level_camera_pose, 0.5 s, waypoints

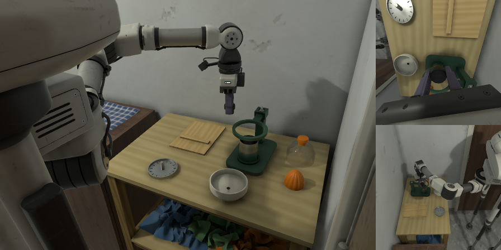R 107 395 784, 1 100 0, 22 0 97, 34. Base. Camera 593, -3 50 87, 100 7 0
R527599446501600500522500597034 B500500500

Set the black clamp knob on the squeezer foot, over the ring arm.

R551594459501600500463500593024 B499500500
